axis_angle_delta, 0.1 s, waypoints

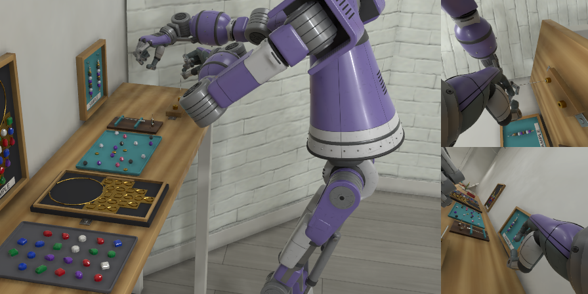R 619 -117 113, 17 53 -83, 26 78 56, 10, tips 17 29 106, 17 65 107, 6 43 75, -10 41 66. L 472 -87 130, 84 28 -47, -37 92 -12, 6, tips 18 -32 106, 18 -62 108, 7 -43 74, -10 -40 66. Base. Camera -265 1495 729, 32 -84 -44, -93 -37 4

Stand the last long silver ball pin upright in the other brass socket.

right position: 0.1 -0.1 0.0; rotation: -0.19 0.15 -0.97 0.5; gripper: 1.0; thumb: 0.0 0.0 0.0; index: 0.0 0.0 0.0; middle: 0.0 0.1 0.0; ring: -0.1 0.0 0.0
left position: 1.5 1.9 -0.6; rotation: -0.21 0.96 -0.16 9.3; thumb: 0.0 0.1 0.0; index: 0.0 0.0 0.0; middle: 0.0 0.0 0.0; ring: 0.0 0.0 0.0
base: 0.0 0.0 0.0
